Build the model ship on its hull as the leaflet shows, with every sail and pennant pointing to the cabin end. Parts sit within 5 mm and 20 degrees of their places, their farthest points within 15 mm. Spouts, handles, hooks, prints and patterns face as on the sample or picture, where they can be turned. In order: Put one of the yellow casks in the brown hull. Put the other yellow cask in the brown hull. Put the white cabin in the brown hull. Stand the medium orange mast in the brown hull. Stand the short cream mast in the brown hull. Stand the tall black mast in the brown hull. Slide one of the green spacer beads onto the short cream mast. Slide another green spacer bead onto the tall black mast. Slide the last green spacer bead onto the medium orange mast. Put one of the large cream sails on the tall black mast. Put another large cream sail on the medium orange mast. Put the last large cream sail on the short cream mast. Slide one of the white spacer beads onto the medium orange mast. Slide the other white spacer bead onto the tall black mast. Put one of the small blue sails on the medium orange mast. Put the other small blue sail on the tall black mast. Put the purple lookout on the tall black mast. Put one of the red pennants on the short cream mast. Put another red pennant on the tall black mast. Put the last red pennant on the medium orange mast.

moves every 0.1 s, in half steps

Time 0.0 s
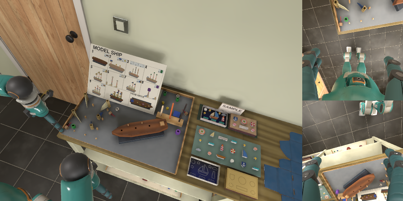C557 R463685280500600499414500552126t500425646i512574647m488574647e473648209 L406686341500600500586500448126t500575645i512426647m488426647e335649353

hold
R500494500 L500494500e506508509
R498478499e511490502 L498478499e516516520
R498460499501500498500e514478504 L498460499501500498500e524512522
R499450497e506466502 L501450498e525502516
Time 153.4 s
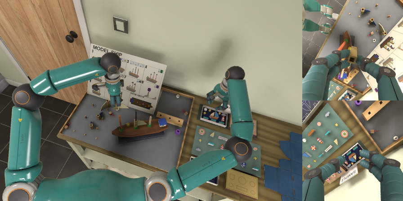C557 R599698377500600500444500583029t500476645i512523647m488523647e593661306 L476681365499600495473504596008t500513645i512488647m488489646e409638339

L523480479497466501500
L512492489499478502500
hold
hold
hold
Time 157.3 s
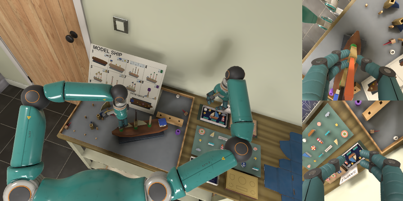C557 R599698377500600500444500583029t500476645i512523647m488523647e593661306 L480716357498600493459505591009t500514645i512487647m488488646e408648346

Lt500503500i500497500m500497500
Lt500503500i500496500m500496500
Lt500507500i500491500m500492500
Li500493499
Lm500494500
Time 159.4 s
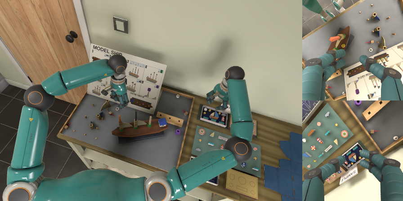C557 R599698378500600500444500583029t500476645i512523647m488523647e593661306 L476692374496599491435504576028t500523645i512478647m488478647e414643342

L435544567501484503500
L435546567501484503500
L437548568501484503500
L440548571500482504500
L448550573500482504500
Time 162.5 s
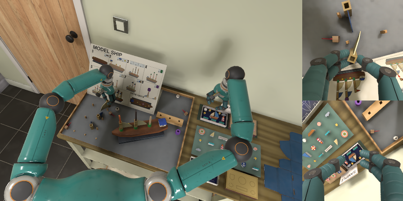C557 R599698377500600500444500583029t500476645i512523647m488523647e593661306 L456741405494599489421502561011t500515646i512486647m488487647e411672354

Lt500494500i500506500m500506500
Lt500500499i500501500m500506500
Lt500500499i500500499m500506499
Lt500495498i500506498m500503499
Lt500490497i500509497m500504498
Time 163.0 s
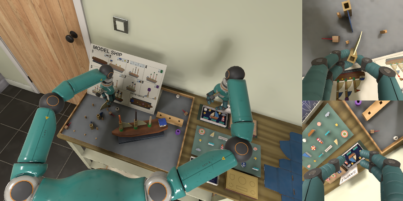C557 R599698377500600500444500583029t500476645i512523647m488523647e593661306 L456741405494599489421502561006t500514645i512487647m488494646e411672354

Lt500488496i500510497m500504497
Lt500490496i500510496
Li500512495
Lt500493498i500511496m500501500
hold
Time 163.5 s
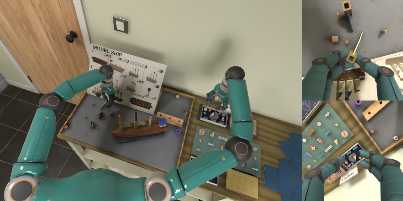C557 R599698377500600500444500583029t500476645i512523647m488523647e593661306 L456741405494599489421502561003t500512646i512487648m488496645e411672354

Lt500493497
hold
L500494500
L500488500500504500500
L500482500499516497500
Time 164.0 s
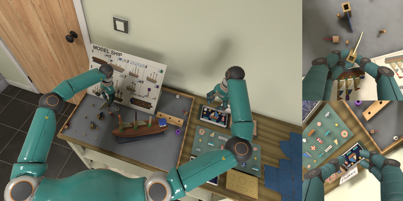C557 R599698377500600500444500583029t500476645i512523647m488523647e593661306 L456739405494599489422502562003t500512645i512487648m488496645e411671354

L500478500500530496500
L500472500502536494500
L501468498502538494500
L501464498500538496500m500499500
L501458498500538496500
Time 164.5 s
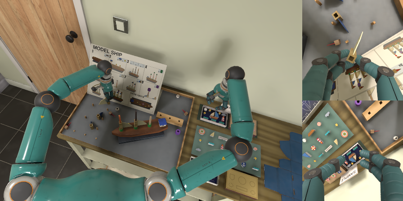C557 R599698377500600500444500583029t500476645i512523647m488523647e593661306 L456730405495600492448504585004t500512645i512487648m488496645e409667353

L502454497500538496500
L504452498502538494500
L505452496502538494500
L506450494500538496500
L509452494502538497500
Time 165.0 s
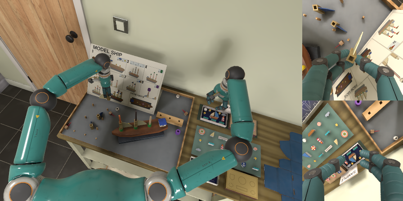C557 R599698377500600500444500583029t500476645i512523647m488523647e593661306 L457717404498600494481505598004t500512645i512487648m488495645e407662352

L512452493502538497500i500512495m500501500
L513452492502538497500
L515454491502538497500t500492497
L519456489502538497500
L523460486502538497500i500512495
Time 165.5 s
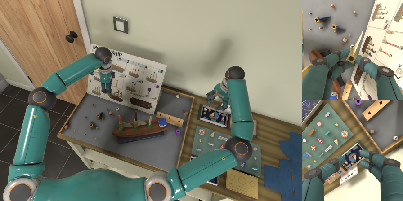C557 R599698377500600500444500583029t500476645i512523647m488523647e593661306 L461706401499600497514503599004t500512645i512487647m488496645e409657350

L527460484502538497500
L529464481504538498500
L533470479504538498500
L535474475504538498500
L537478476502538497500
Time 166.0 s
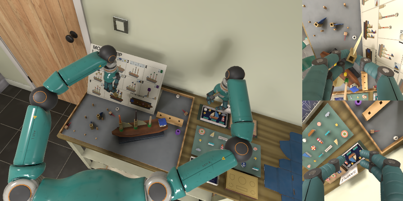C557 R599698377500600500444500583029t500476645i512523647m488523647e593661306 L469697396501600500547500588004t500512645i512487647m488496645e412653348

L538480475502538497500
L539482473504538498500
L537482472504538498500
L537484472504538498500
L539484473504538498500
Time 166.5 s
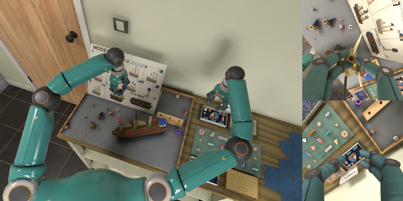C557 R599698377500600500444500583029t500476645i512523647m488523647e593661306 L480692388504600502578495563004t500512645i512487647m488496645e416651346

L539486473506538499500
L537486472506538499500
L538486470504538500500
L538488470504538500500
L538488470506538499500
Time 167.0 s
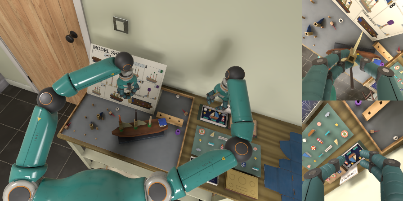C557 R599698377500600500444500583029t500476645i512523647m488523647e593661306 L491689380506600505595493532004t500512645i512487647m488496645e422649345

L537488469506538499500
L537488469504538500500
L537490469504536500500
L537488469504536500500i500513495m500499501
L538488467506538499500
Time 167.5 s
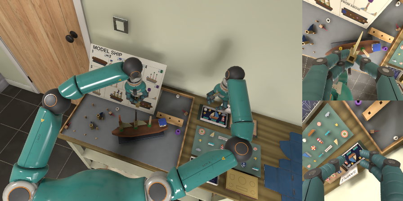C557 R599698377500600500444500583029t500476645i512523647m488523647e593661306 L501685371508599507600492497004t500512645i512487647m488495646e427647342

L535490468507538500500
L536490466506538502500t500491496m500501499
L535490465506538502500
L533494464506538502500i500513494e520488484
L529502466506538502500e514494490
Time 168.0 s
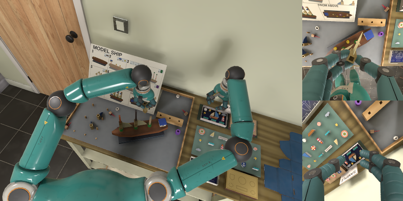C557 R599699377500600500444500583029t500476645i512523647m488523647e593661306 L510683362510599510592495462004t500512645i512487647m488495646e433645339

L524512470506538502500i500514494e509502497
L516522479506538502500
L508530488506536502500t500490496m500502500
L504526493508536503500
L502524497506534502500
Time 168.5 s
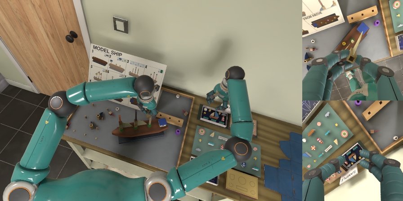C557 R599698377500600500444500583029t500476645i512523647m488523647e593661306 L513689358512599512574500432004t500512645i512487647m488495646e433647340

L501514498504522500500m500502499
hold
hold
L499506502503516502500
L499510502505528503500
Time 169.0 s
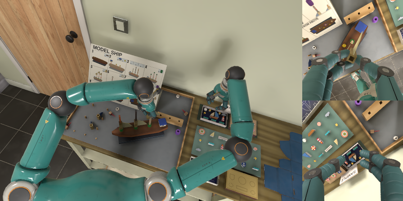C557 R599698377500600500444500583029t500476645i512523647m488523647e593661306 L513691358513598513563502422003t500512645i512487647m488496646e432649341

L500508500503522502500
hold
hold
L508500510
L517502518499502502500
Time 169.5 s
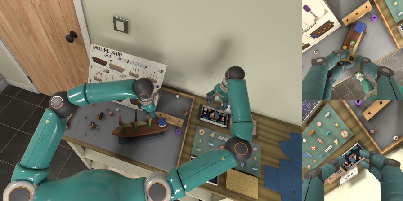C557 R599698377500600500444500583029t500476645i512523647m488523647e593661306 L513692359513598513558503419003t500512645i512487647m488496646e433650342

L520504520496504502500
L520506520496502502500
L513506513
L504506505
L499508502
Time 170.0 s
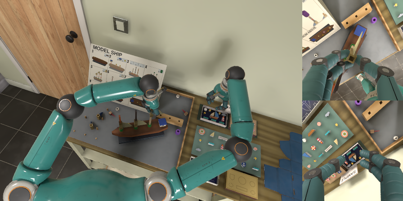C557 R599698377500600500444500583029t500476645i512523647m488523647e593661306 L517694362512599511557502418003t500512645i512487647m488496646e439652340

L497510501
L500508500
L500508500
L500512500
L500516500
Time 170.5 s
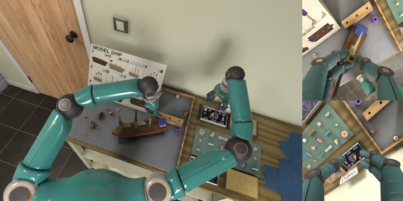C557 R599698377500600500444500583029t500476645i512523647m488523647e593661306 L517696362512599511557502418003t500512645i512487647m488496646e438653341

L500512500
L500504500499502502500i500515494m500501500
hold
L501500498500500500500
hold
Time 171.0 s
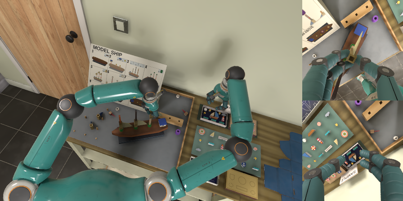C557 R599698377500600500444500583029t500476645i512523647m488523647e593661306 L517698362512599511556502417003t500512645i512487647m488496646e438654341

hold
L500510500500498500500
L500524500500496500500
L500542500
L500556500
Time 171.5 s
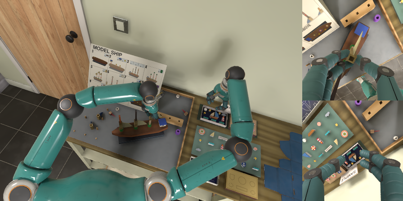C557 R599698377500600500444500583029t500476645i512523647m488523647e593661306 L517702362512599511558502418003t500512645i512487647m488496646e437656343

L500564500
L500560500
L500546500
L500532500
L500516500
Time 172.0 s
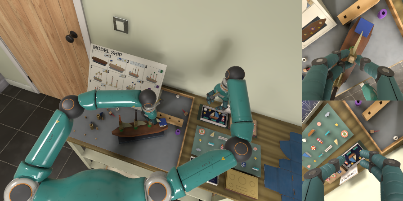C557 R599698377500600500444500583029t500476645i512523647m488523647e593661306 L517716362512599511558502418003t500512645i512487647m488496646e436662346

hold
hold
hold
Lt500495498i500508497m500501500
Lt500501500i500501500m500500501
Lt500502500i500499500m500498500
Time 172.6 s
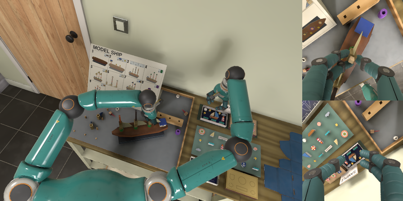C557 R599698377500600500444500583029t500476645i512523647m488523647e593661306 L517716362512599511558502418004t500513646i512487647m488496646e436663346

Lt500503500i500497500m500497500
Lt500503500i500496500m500495500
Lt500507500i500492499m500487500
Lt500508500m500486500
Lt500506500i500496500
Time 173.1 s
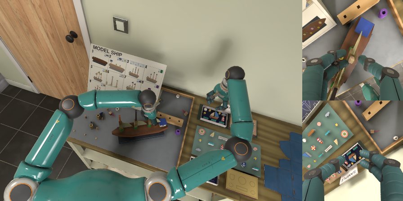C557 R599698377500600500444500583029t500476645i512523647m488523647e593661306 L517717362512599511558502418023t500521646i512479647m488483646e436663346

Lm500493500
hold
hold
hold
L501486498t500501500i500499500
L499466497
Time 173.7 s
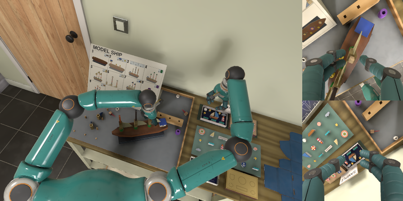C557 R599698377500600500444500583029t500476645i512523647m488523647e593661306 L517716362512599511558502418028t500523646i512478647m488478646e436662346

L498444499499498502500
L490434508496496502500
L467444529496494502500
L444466554496494502500
L429492569495494504500
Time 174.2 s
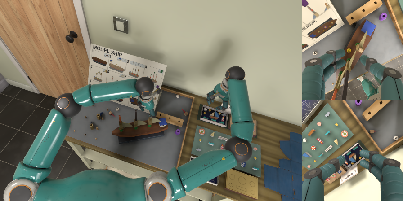C557 R599698377500600500444500583029t500476645i512523647m488523647e593661306 L513703366510599509560502420029t500524646i512477647m488478646e433657345

L427508572495494504500
L428516567497496505500
L426522566497496505500
L424526563495494504500
L421532559495494504500
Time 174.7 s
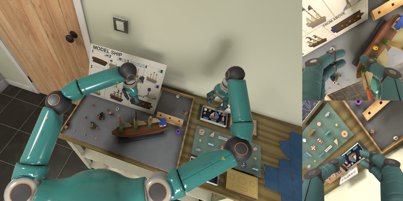C557 R599698377500600500444500583029t500476645i512523647m488523647e593661306 L491706386506600505564500424029t500524646i512477647m488478646e422661350

L422542550497496505500
L427552543497496505500
L439568532498494503500
L451582523498494503500e464534512
L467594514497494505500
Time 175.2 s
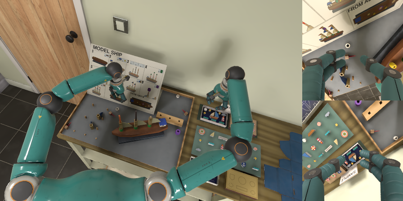C557 R599698377500600500444500583029t500476645i512523647m488523647e593661306 L473722397502600502568500427029t500524646i512477647m488478646e410670354

L478596507495496504500
L488592504
L493580503
L497562501
L500542500
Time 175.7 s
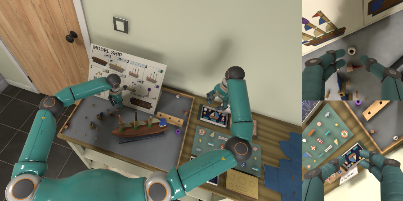C557 R599698377500600500444500583029t500476645i512523647m488523647e593661306 L470745398500600500569500428029t500524646i512477647m488478646e408681356

L500522500
hold
L500500500
hold
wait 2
L500508500502498501500
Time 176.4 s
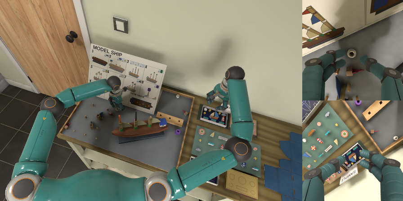C557 R599698377500600500444500583029t500476645i512523647m488523647e593661306 L470748398500600500569500428029t500524646i512477647m488478646e408682356

L501518498
L501526498
L500526500
L499518502
hold
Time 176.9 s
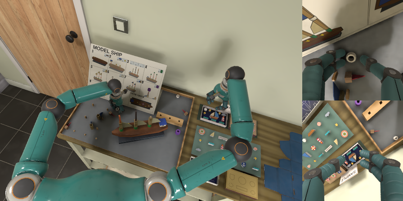C557 R599698377500600500444500583029t500476645i512523647m488523647e593661306 L470753398500600501570501428029t500524646i512477647m488478646e408685356

hold
Lt500496500i500505500m500503501
Lt500495500i500506500m500504501
Lt500495500i500506499m500505500
Lt500495500i500506500m500506500
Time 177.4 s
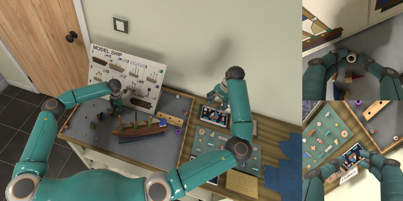C557 R599698377500600500444500583029t500476645i512523647m488523647e593661306 L470753398500600501570500428022t500520646i512482647m488481647e408685356

Lt500495500i500506500m500506500
Lt500495500i500505500m500506500
Lt500494500i500506500m500506500
Lt500497499i500502499m500502499
Lt500493497i500505498m500504498
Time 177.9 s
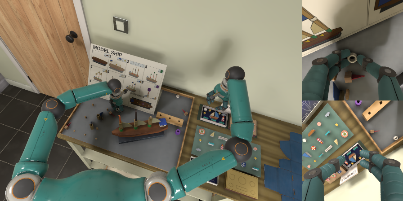C557 R599698377500600500444500583029t500476645i512523647m488523647e593661306 L470752398500600501570500428013t500517646i512487648m488487648e408685356

Lt500489495i500507496m500507496
Lt500488495i500508496m500509496
Li500509497
Li500508497
hold
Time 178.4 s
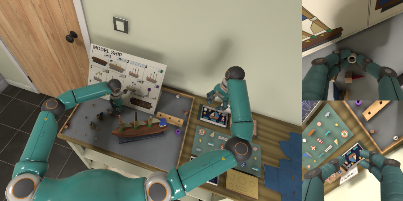C557 R599698377500600500444500583029t500476645i512523647m488523647e593661306 L470753398500600501570500429011t500516645i512488646m488487646e408685356

hold
L500484500
L498464499
L501436498
L502416497
L500400493
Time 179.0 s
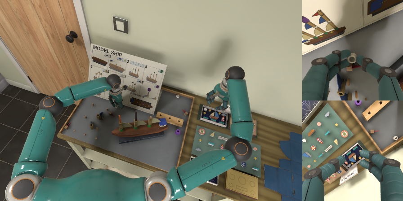C557 R599698377500600500444500583029t500476645i512523647m488523647e593661306 L470741398500600501570501428011t500516645i512488646m488487646e407679356

L497394486
L497394472
L497400457
L496410440e473444483
L497418427e474442481
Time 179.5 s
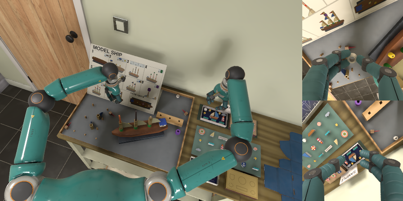C557 R599699377500600500444500583029t500476645i512523647m488523647e593661306 L469714389500600501570501429011t500516645i512488646m488487646e403664352

L501420422
L502420423
L507424423
L512428422
L522444421
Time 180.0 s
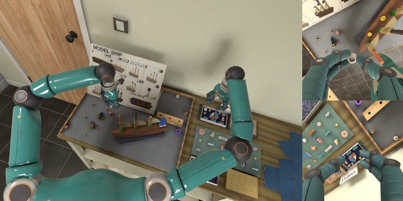C557 R599698377500600500444500583029t500476645i512523647m488523647e593661306 L469695370500600501570501429011t500516645i512488646m488487646e399651347

L531464427501500498500
L531490444503500499500
L523510468503500499500
L511512486
L503506495
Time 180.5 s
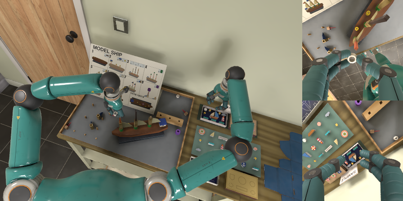C557 R599698377500600500444500583029t500476645i512523647m488523647e593661306 L476690355500600503570502429011t500516645i512488646m488487646e402647345

hold
hold
L508502503
L516504505
L519506508501502498500
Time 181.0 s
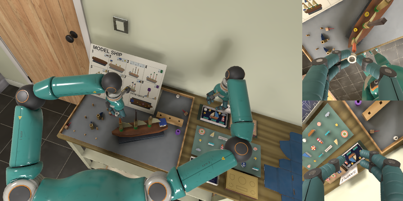C557 R599698377500600500444500583029t500476645i512523647m488523647e593661306 L478691355500600503570502428011t500516645i512488646m488487646e404647345

L516506505
L509508504
L503510502
L500510500
L500510500
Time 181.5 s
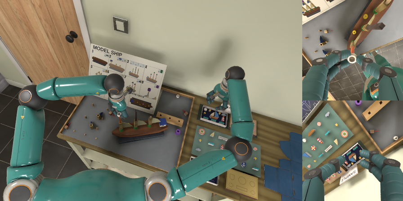C557 R599698377500600500444500583029t500476645i512523647m488523647e593661306 L480693356501600503569502428011t500516645i512488646m488487646e406648346

L500514500
L500516500e496500500
L500512500
hold
hold
hold
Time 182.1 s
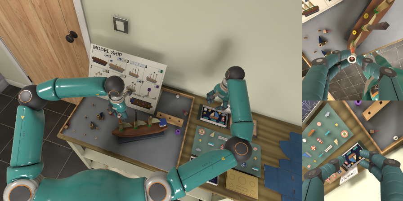C557 R599698377500600500444500583029t500476645i512523647m488523647e593661306 L480695356501600503569502428011t500516645i512488646m488487646e405649346

L500510500
L501520498501500503500
L503536499
L503546499
L502552501
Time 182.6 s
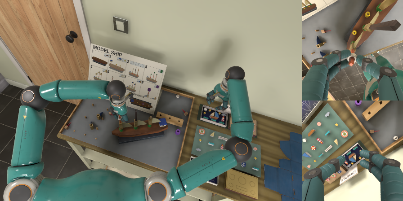C557 R599698377500600500444500583029t500476645i512523647m488523647e593661306 L480702356500600504569503428011t500515645i512488646m488487646e405652348

L500550500
L500540500
L500528500
L500512500
L500504500
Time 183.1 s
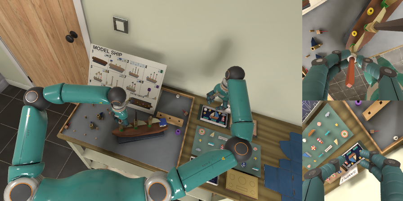C557 R599698377500600500444500583029t500476645i512523647m488523647e593661306 L480711356500600504569503428011t500515645i512488646m488487646e405656350

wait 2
Lt500495498i500504499m500504499
Lt500499500i500501500m500501500
Lt500502500i500498500m500498500
Lt500503500i500497500m500497500
Lt500504500i500496500m500496500
Lt500507500i500491500m500492500
Lt500505500
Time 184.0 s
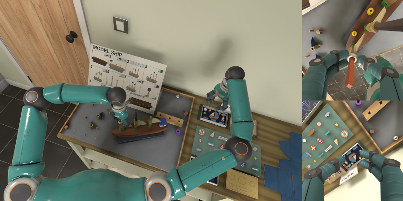C557 R599698377500600500444500583029t500476645i512523647m488523647e593661306 L480712356500600504569503428021t500521646i512483647m488482647e405656350

hold
Li500498500
hold
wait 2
R488500507t500497500i500503500m500503500 L500484500
R477502516 L502464501
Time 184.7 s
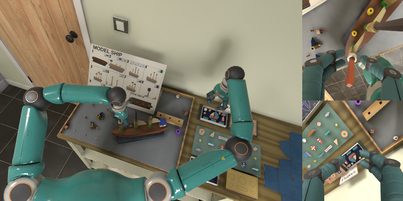C557 R599698377500600500444500583029t500476645i512523647m488523647e593661306 L480711356500600504569503428029t500524645i512477647m488477647e405656350

R463516528m500502500 L501440506
R452532538500498500500 L501424510500498500500
R443548547503486499500 L500412522500486500500
R444558554504472500500 L495416537498474499500e514460478
R450564558504464500500 L471450555498470499500
